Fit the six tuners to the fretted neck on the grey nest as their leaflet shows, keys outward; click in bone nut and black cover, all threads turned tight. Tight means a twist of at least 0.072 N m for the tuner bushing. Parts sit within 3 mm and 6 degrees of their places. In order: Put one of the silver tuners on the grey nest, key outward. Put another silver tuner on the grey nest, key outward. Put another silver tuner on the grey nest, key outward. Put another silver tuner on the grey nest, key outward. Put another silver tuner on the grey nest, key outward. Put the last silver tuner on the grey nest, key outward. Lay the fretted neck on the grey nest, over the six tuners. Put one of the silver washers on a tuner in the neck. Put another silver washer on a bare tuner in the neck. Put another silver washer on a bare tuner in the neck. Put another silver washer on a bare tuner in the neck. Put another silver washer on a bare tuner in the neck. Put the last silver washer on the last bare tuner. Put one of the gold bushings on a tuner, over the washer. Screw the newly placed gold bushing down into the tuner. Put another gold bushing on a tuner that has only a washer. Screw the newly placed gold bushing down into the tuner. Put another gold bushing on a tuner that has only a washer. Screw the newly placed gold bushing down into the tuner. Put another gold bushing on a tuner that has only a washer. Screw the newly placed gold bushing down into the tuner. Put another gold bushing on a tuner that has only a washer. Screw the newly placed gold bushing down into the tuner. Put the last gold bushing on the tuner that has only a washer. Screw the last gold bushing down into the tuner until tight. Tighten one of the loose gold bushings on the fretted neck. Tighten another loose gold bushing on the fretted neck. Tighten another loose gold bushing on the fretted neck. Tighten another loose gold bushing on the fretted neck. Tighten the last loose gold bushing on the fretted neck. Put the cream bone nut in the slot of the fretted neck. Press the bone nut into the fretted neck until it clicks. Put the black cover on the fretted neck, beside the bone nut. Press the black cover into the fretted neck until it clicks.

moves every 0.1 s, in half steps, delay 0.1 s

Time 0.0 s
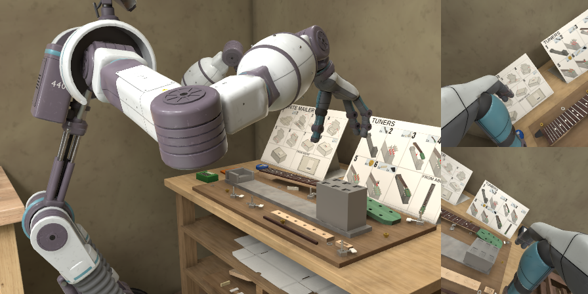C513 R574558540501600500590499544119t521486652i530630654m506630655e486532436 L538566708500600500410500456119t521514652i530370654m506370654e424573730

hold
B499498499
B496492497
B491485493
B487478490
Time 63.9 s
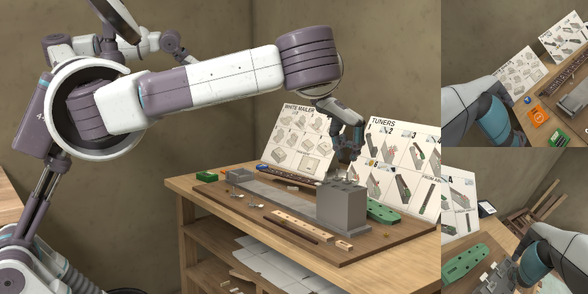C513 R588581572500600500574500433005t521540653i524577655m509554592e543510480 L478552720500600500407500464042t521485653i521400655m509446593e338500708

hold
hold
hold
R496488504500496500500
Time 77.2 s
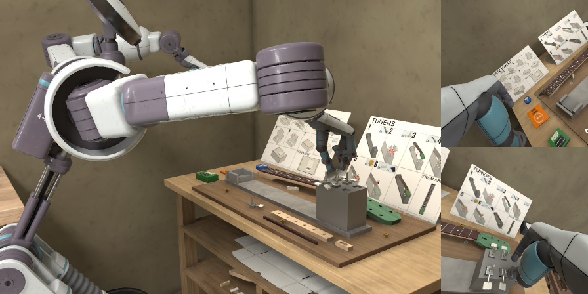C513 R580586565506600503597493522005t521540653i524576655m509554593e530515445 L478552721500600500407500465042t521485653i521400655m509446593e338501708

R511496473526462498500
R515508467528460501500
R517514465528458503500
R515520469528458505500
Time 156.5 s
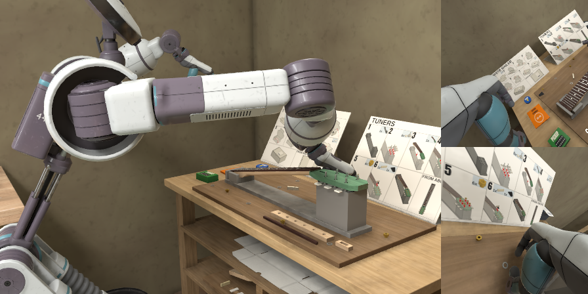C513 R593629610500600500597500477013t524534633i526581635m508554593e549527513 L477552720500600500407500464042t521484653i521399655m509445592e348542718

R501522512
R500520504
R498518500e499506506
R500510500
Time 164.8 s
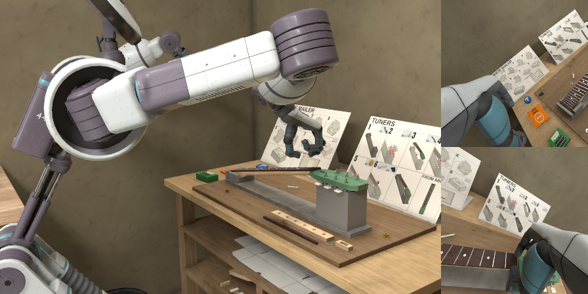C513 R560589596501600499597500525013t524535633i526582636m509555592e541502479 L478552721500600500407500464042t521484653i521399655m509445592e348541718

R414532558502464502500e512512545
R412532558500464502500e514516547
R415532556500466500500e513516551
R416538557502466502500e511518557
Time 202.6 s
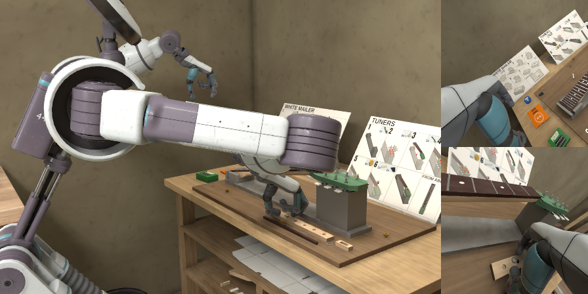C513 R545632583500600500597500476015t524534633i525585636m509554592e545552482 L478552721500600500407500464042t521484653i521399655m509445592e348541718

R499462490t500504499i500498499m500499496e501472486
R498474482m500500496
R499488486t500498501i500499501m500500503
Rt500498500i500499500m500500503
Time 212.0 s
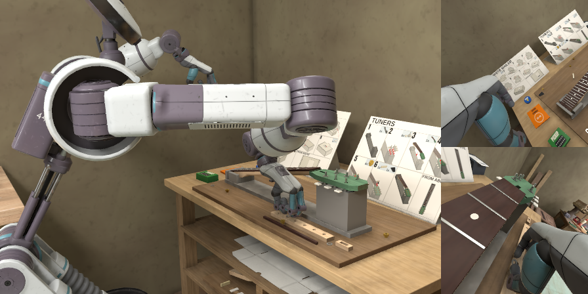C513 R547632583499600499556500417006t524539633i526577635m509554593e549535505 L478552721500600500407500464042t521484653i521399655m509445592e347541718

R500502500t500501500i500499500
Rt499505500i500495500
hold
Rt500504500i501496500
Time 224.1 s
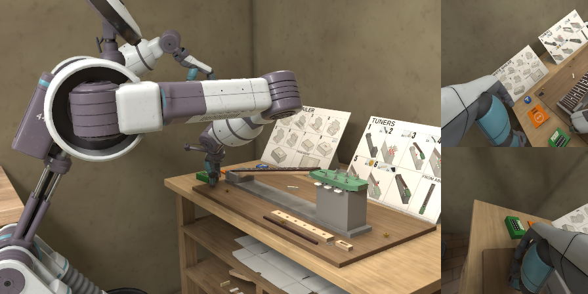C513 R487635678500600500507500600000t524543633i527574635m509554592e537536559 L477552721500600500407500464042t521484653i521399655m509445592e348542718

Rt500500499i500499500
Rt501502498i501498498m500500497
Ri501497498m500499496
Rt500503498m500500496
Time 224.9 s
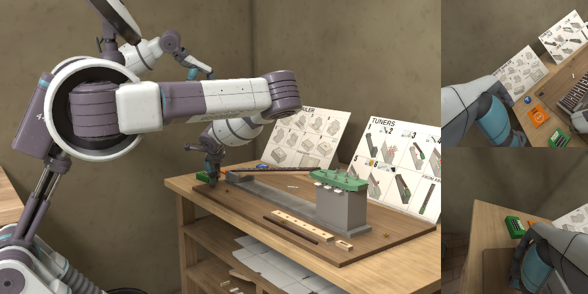C513 R487635678500600500507500600000t524543633i527573634m509554586e537535559 L477552721500600500407500464042t521484653i521399655m509445592e348542718

R500462496m500501497
R507432493
R518414484t500503499i500498499e509426473
R536420463t500502499m500500501
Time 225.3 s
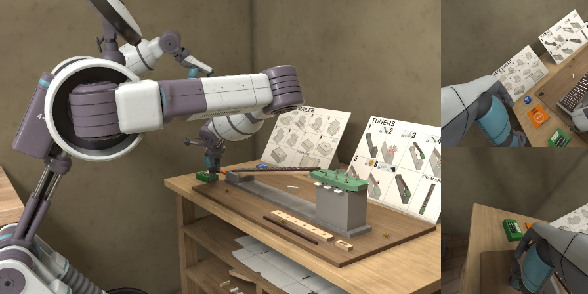C513 R488628677500600500508500600000t524543633i527573635m509555582e538530557 L478552721500600500407500464042t521484653i521399655m509445592e348542718

R558440441m500500502
R571462426m500500502e526460412
R578472421e522460408
R578474421498502502500t501503499i501497499e519460405
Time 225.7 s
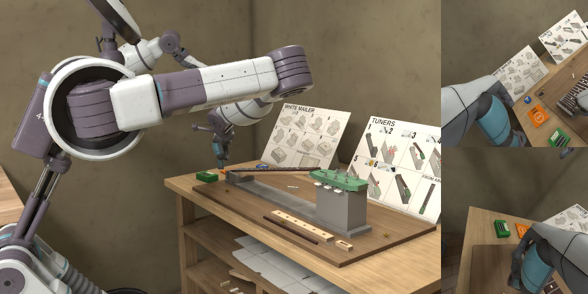C513 R498614666501600500507500600000t524543633i527573635m509555584e543518543 L477552721500600500407500464042t521484653i521399655m509445592e347541717

R575474423m500500499e517466403
R573474422e511468405 Le500498500
R575474423m500500498e505464406
R575474423t500504499e500466408
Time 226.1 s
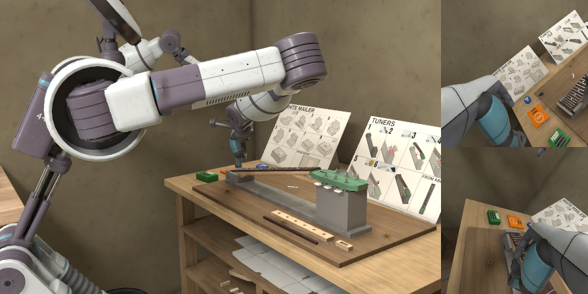C513 R514609649500600500508500600000t524543633i527573635m509555583e546511522 L477552721500600500407500464042t521484653i521399655m509445592e347541717

R578474421498502500500m500500498e496472407
R577472423e494478407
R573474422e492488409
R575472423e488486409
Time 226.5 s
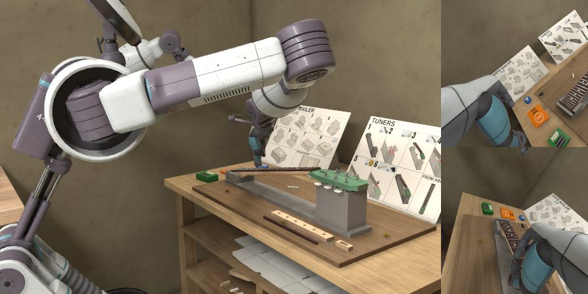C513 R530603632500600500509500600000t524544634i527573635m509555581e545506501 L478552721500600500407500464042t521484653i521399655m509445592e348542718

R574478420500502502500e486494410
R575472425
R575474423
R575474423e483516422
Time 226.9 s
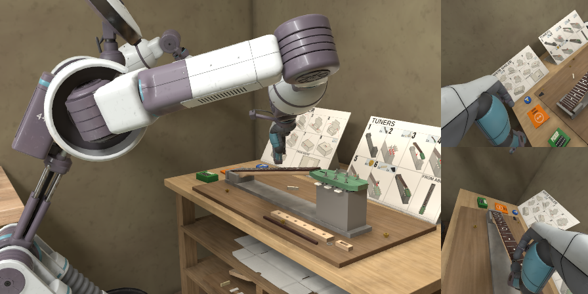C513 R546597615500600501510499600000t524544634i527573635m509555581e543505482 L478552721500600500407500464042t521484653i521399655m509445592e348542718

R575474423e481514426
R575474425498502500500e480512434
R573474422e480518436
R575472425e479518440
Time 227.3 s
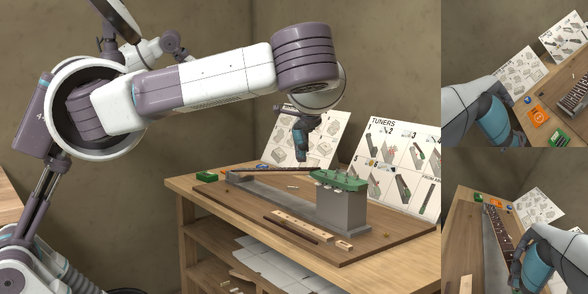C513 R562592598500600501510499599000t524544634i527573635m509555581e538508465 L478552721500600500407500464042t521484653i521399655m509445592e347542718

R575474423t501503498i500496498e480514450
R575476423e482514456
R575474423498502500500e482514458
R575474425e485514466
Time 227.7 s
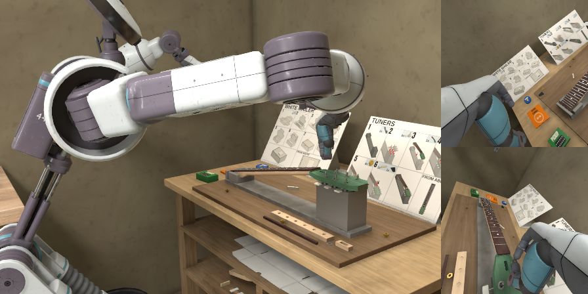C513 R578586581500600500511500599000t525543634i527573635m509555581e534512453 L478552721500600500407500464042t521484653i521399655m509445592e347542717

R573480424e487516471
R562502437e492514481
R542534458e497518490
R522556478e502526496
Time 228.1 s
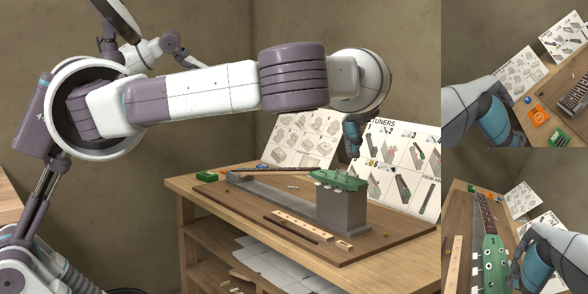C513 R592583566500600500511500599000t525543634i527572635m509555581e531515447 L477552720500600500407500464042t521484653i521399655m509445592e348542718

R509556493t500503499e504522500
R502536500t499502499i500498499m500500502e502510502
R498518500m500500503
Rt500502499m500500503
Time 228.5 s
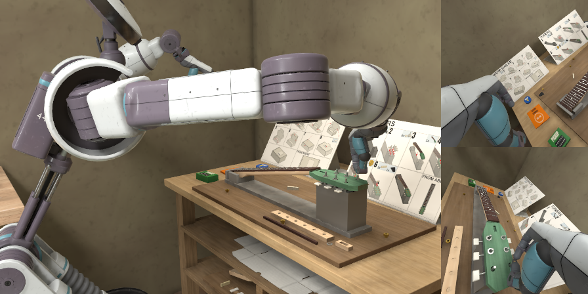C513 R596593563500600500511500599000t525543634i527572635m509555581e532520447 L478552721500600500407500464042t521484653i521399655m509445592e348541718

Rm500500502
hold
R500500502
R500500504
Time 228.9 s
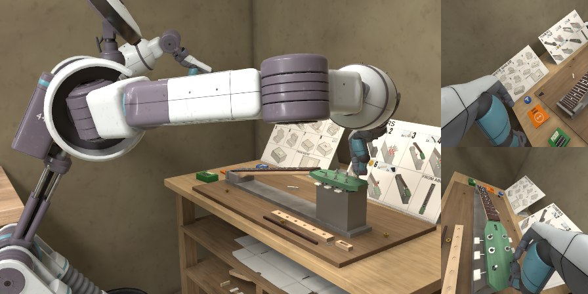C513 R595593563500600500511500599000t524543634i527572635m509555584e532520447 L477552721500600500407500464042t521484653i521399655m509445592e348541718

R498500504
R498502502
R500504500
R500508500
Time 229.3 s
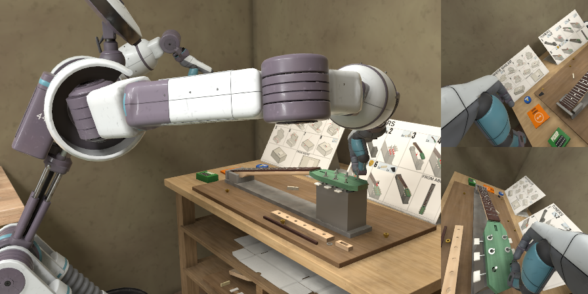C513 R595594563500600499511500599000t524543634i527572635m509555584e532520447 L478552721500600500407500464042t521484653i521399655m509445592e348542718

R500510500
R500510500
R500508500
R500508500
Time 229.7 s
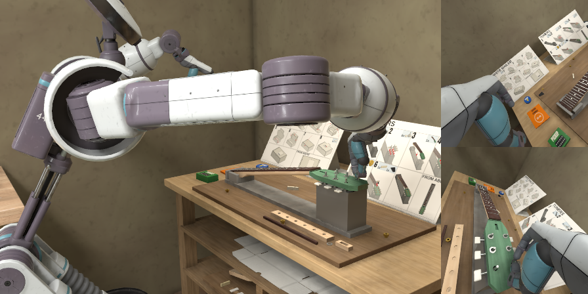C513 R595595563500600499511501599000t524543634i527572635m509555584e532521447 L478552721500600500407500464042t521484653i521399655m509445592e348542718

R500508500
R500510500
R500508500
hold
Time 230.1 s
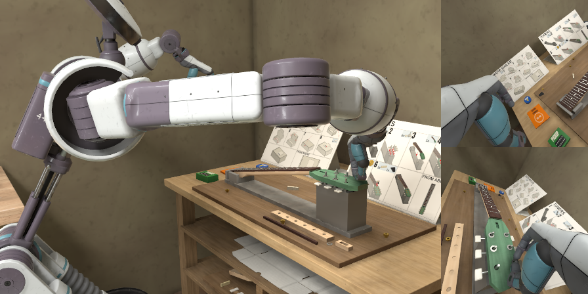C513 R595597563500600500512500599000t524543634i527572635m509555584e532522447 L478552721500600500407500464042t521484653i521399655m509445592e348541718

hold
R502500500
Rm500500501
R502500500500502500500t500501500i500499500m500500501
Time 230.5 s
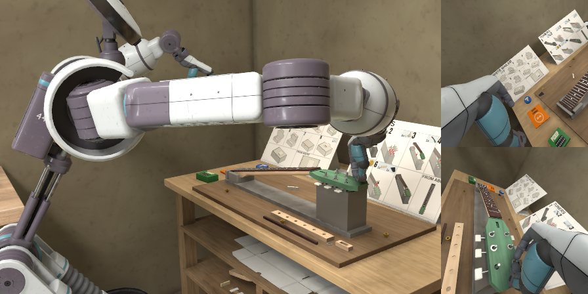C513 R595598563500600500512500599000t524543634i527572635m509555584e532522447 L477552721500600500407500464042t521484653i521399655m509445592e348542718

Rt500499500i500501500m500500499
Rm500500499
R500496498t500498500i500502500
R500472498500502500500t500496500i499504500m500500504e497484494
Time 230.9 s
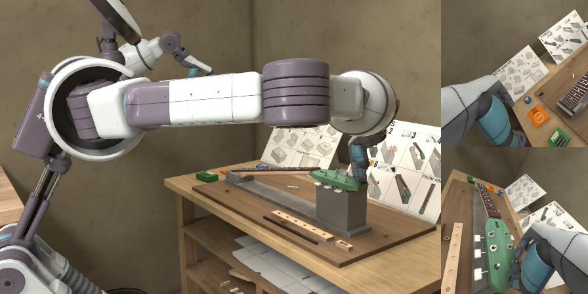C513 R595598563500600500512500599001t524542634i527573635m509555584e532522447 L478552721500600500407500464042t521484653i521399655m509445592e348542718

R497448490500508500500m500500506e487474485
R489438463500516500500m500500506e470470459
R480442430500522500500i500501500m500500504e450474431
R472450409500530500500m500500503e436486414
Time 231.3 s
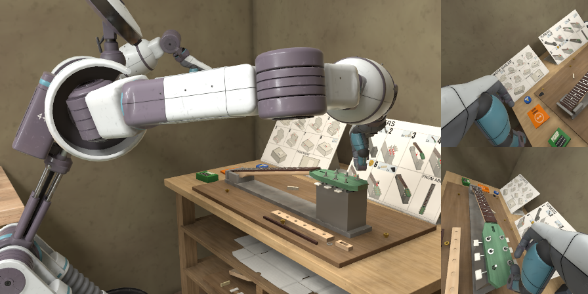C513 R594588558500600499521500598007t524539634i526577635m509554590e529517443 L478553721500600500407500464042t521484653i521399655m509445592e348542718

R473452403502534500500e428492411
R473462401500536502500t500501500
R473460403500538502500
R473456405498538500500
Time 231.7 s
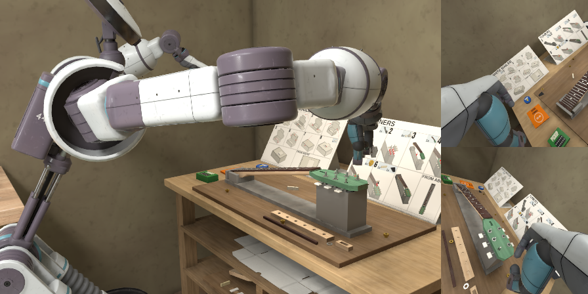C513 R588578537500600500545500590007t524539634i526577635m509554593e514516424 L477552720500600500407500464042t521484653i521399655m509445592e348542718

R473458405498536500500
R473458403498536502500
R473458401498538502500
R473458403498538500500
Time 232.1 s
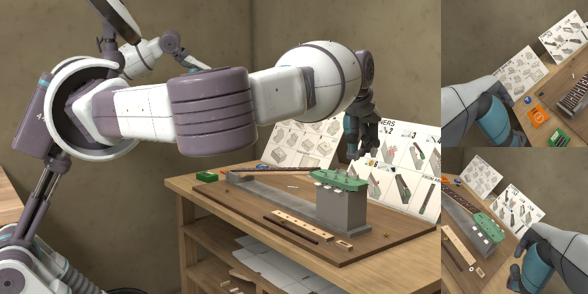C513 R582569517500600500567500574006t524539634i526577635m509554593e497522409 L477552721500600500407500464042t521484653i521399655m509445592e347542718

R473458403498536500500
R473456403498536502500
R473458403498536502500
R474460407498532502500
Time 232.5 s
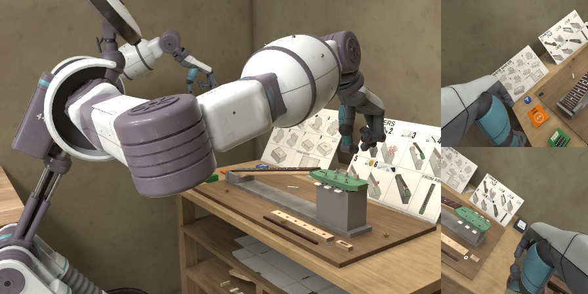C513 R575560496500600501585499552006t524539634i526577635m509554593e481531399 L477552721500600500407500464042t521484653i521399655m509445592e348542718

R478462414498528502500e452522478
R484470432498518502500e463512485
R488480455498510500500e477506490
R494492477
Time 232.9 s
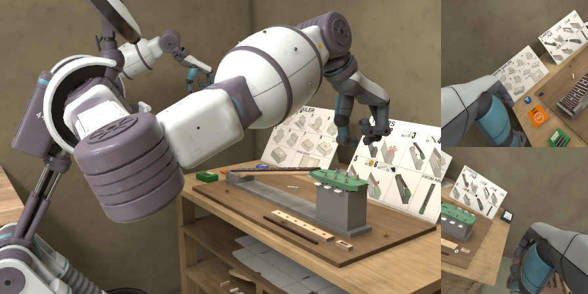C513 R571553479500600501593499537006t524539634i526577635m509554593e470537395 L477552720500600500407500464042t521484653i521399655m509445592e347541717

R499496492498502502500
hold
hold
hold
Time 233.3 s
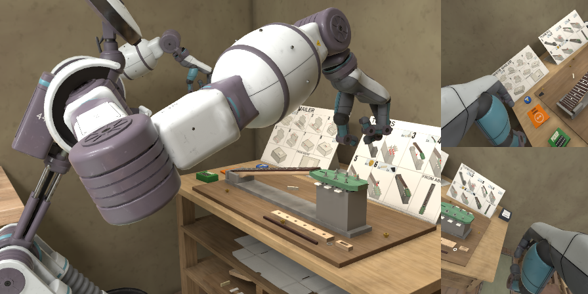C513 R570552477500600500594500535006t524539634i526577635m509554593e468537394 L478552721500600500407500464042t521484653i521399655m509445592e348542718

hold
Le494490499
hold
Le494490499
hold
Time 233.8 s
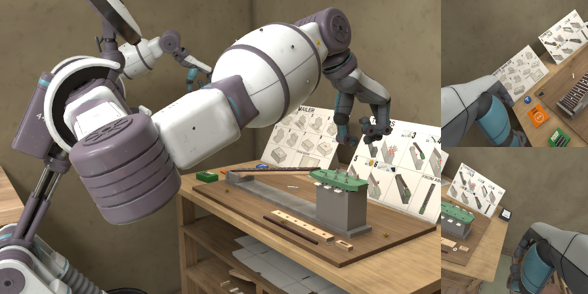C513 R570552477500600500594500535006t524539634i526577635m509554593e469537394 L477552721500600500407500464042t521484653i521399655m509445592e347540717

Le496490500
hold
Re500498498 Le494488497
hold
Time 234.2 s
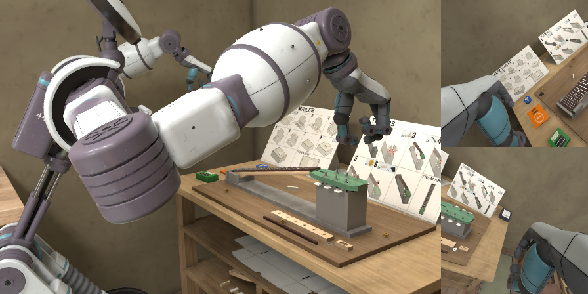C513 R570552477500600500594500535006t524539634i526577635m509554593e469537394 L478552721500600500407500464042t521484653i521399655m509445592e346538717

hold
hold
hold
hold
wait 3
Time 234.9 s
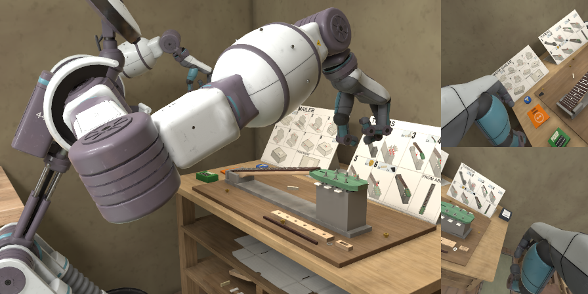C513 R570552477500600500594500535006t524539634i526577635m509554593e468537394 L477552721500600500407500464042t521484653i521399655m509445592e346537717

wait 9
Lt500505501i499494501
Lt500514502i499485501
Lt501519501i500479499
Lt501520498i501480497
Lt500515497i501487497
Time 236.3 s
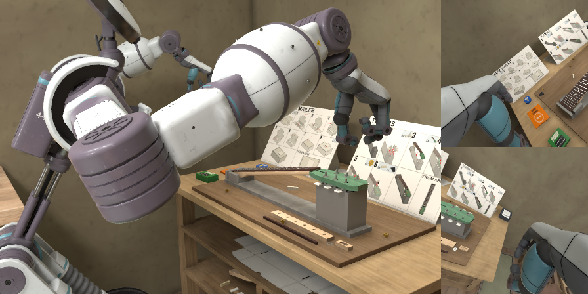C513 R570552477500600500594500535006t524539634i526577635m509554593e468537394 L477552721500600500407500464069t521502655i521380655m509445592e346537717

hold
hold
hold
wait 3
Le502508500
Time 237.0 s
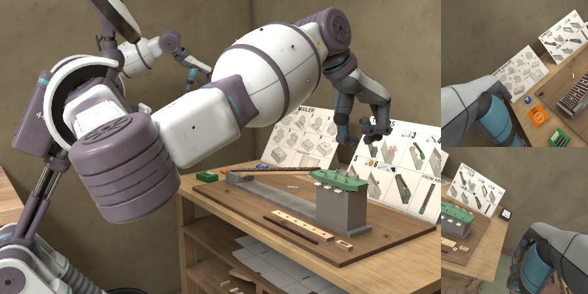C513 R570552477500600500594500535006t524539634i526577635m509554593e468537394 L477552721500600500407500464084t521513652i522372653m509445592e346537717

hold
Le506514501
hold
Le504512500
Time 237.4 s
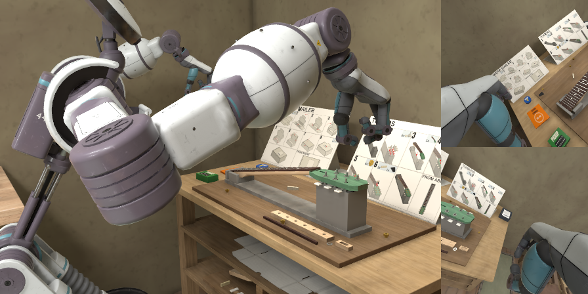C513 R570552477500600500594500535006t524539634i526577635m509554593e469537394 L478552721500600500407500464084t521513652i522372653m509445592e346539717

hold
Le506516501
hold
Le506514501
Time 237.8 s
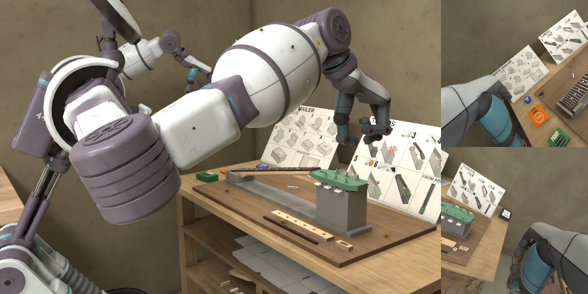C513 R570552477500600500594500535006t524539634i526577635m509554593e469537394 L478552721500600500407500464084t521513652i522372653m509445592e347541717

L500504500
Le506512501
hold
Le508520503
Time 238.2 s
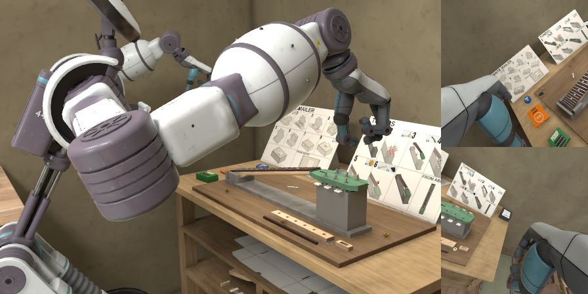C513 R570552477500600500594500535006t524539634i526577635m509554593e468536394 L478552721500600500407500464084t521513652i522372653m509445592e349544718

hold
Le510520501
hold
Le510520501
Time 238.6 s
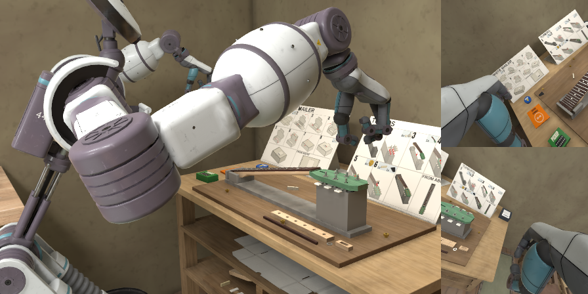C513 R570552477500600500594500535006t524539634i526577635m509554593e468537394 L478552721500600500407500464084t521513652i522372653m509445592e350547718

Le514526501
Le514526501
Le512522501
Le514526501
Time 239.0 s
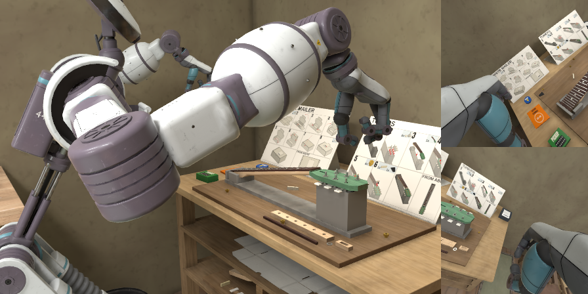C513 R570552477500600500594500535006t524539634i526577635m509554593e468536394 L478552721500600500407500464084t521513652i522372653m509445592e353552718

Le516528501
Le518532500
Le520530500
Le522530500
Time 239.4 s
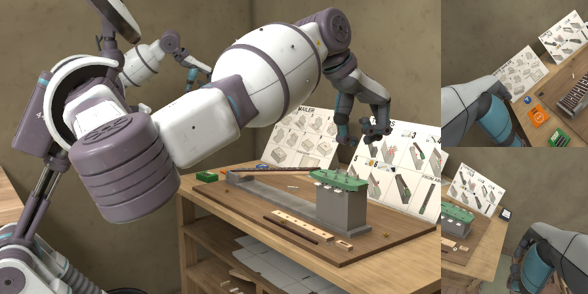C513 R570552477500600500594500535006t524539634i526577635m509554593e469537394 L478552721500600500407500464084t521513652i522372653m509445592e356558718

Le526538498
Le528536499
L500500502e530538497
L500500498t500499500i500502500e532536497
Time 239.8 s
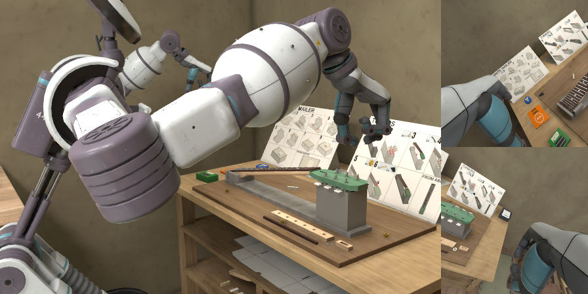C513 R570552477500600500594500535006t524539634i526577635m509554593e468537394 L478552721500600500407500464084t521513652i522372653m509445592e362566718

L505486490t500496501i500505501e522506504
L510480477t500493501i500507501
L522486454t500491501i500506499
L534502431t500490500i500505498
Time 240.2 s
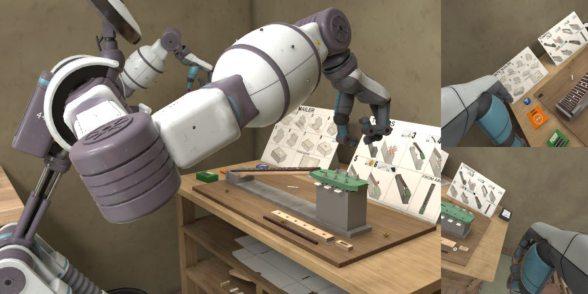C513 R570552478500600500594500535006t524539634i526577635m509554593e469537394 L479550717500600500407500464073t521507653i522384657m509445592e367567718

L542510419t500489500i500504498e513458513
L544512416498498498500t500489500i500505499e515448513
L541512423498498498500t500490500i500507500e515442513
L534510435t500491496i499510495e531476511
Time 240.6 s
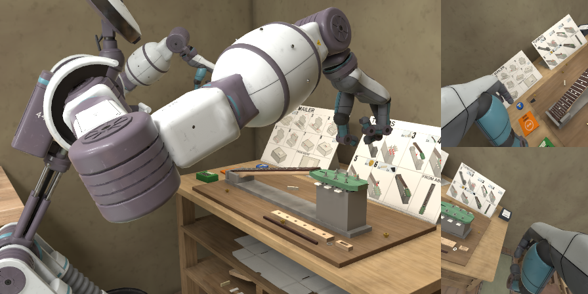C513 R570552477500600500594500535006t524539634i526577635m509554593e468536394 L488552700499600500407499463055t521493653i522390654m509445592e369556722

L530508440498500498500t501490490i501510490
L534510437498498498500t502490484i502509485
L541512421i503508486
L549514408498498500500t501494490i502508491e617540495
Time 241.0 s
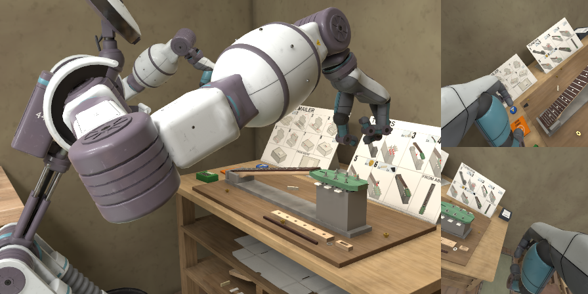C513 R570552478500600500594500535006t524539634i526577635m509554593e469537394 L494554687500600500407500462034t523479640i523405641m509445592e380557723

L551514400500498500500t501492495i502509497e609506498
L551512402500496500500t501490497i501506499e596476501
L549512402t500491499i500505500e593464498
L547512404500498500500i500504500e604482487
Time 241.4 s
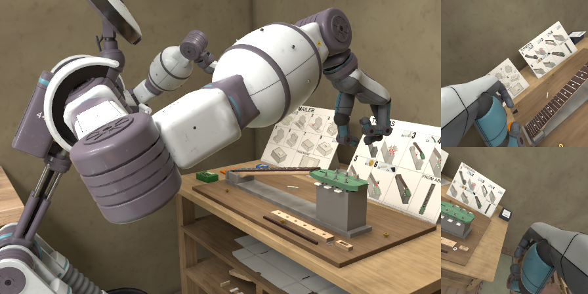C513 R570552477500600500594501535006t524539634i526577635m509554593e469537394 L505557666500600500408500460020t524470633i526415635m509445592e403559723

L549514404500498500500t500505500e617508475
L551516404498498500500t501503499i501505499m500500498
L551516404498496500500t500501500i500501500m500500501
R500500500 L549514402t500497500i500499500
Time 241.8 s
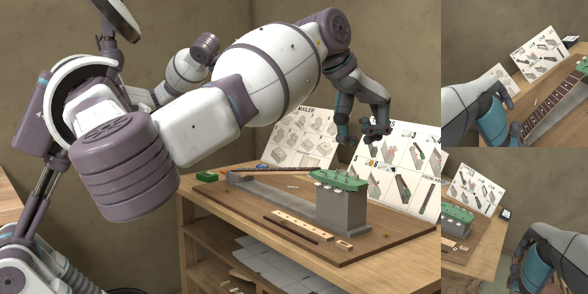C513 R570552477500600500594500535006t524539634i526577635m509554593e468536394 L516560645500600500409500458017t525470633i526420635m509445591e428559717

L549512402500498498500t500496501
L549512404500498498500t500498499i500502499m500500499e603492445
L547514404500496500500t500499500i500500501m499500500e595470450
L547514404i500500501e589462448
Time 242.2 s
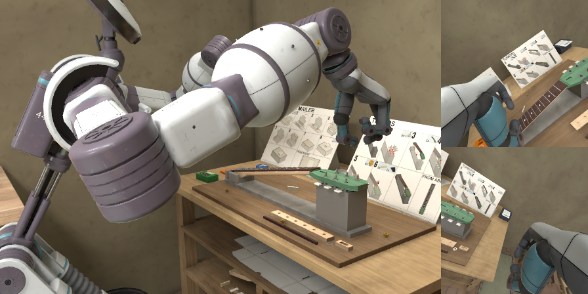C513 R570552477500600500594501535006t524539634i526577635m509554593e469537394 L526563625500600500410500456014t524466633i526420634m509445593e452561705

L549514402500498500500t500499500e585466444
L549512402500498498500i500499500e582468439
L549512402498498498500m501500500e576450441
L549514402498498498500e567424448
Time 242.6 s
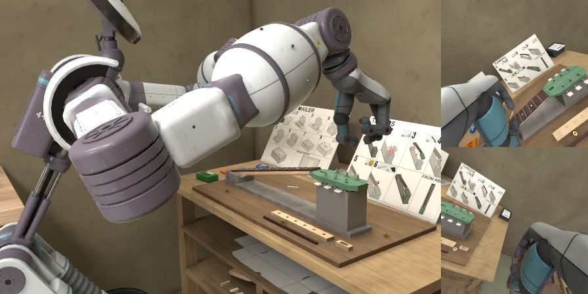C513 R570552477500600500594500535006t524539634i526577635m509554593e469536394 L536566603500600500411500454013t525465633i526418636m508445593e471553693

L549512404498496500500e563406446
L547512404e560402435
L549512404498498498500e555398429
L549512404498498498500e549394422
